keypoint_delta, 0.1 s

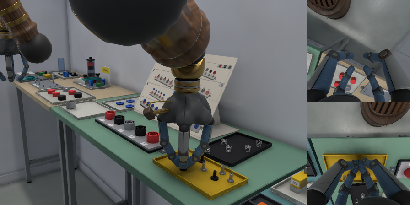R 79 332 674, 0 100 1, 16 -1 99, 1, tips 0 -10 178, 11 0 179, 0 11 179, -10 0 179. L -666 247 1357, 0 100 0, -93 0 -36, 47, tips 0 33 179, 33 0 179, 0 -34 179, -34 0 179. Base. Camera 371, 0 26 97, 100 -1 0

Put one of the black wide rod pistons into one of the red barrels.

R492473509504500506503500498t500522485i467500475m500468476r532500475 L500500500496500498504500501t500500500i500500500m500500500r500500500 B500500500
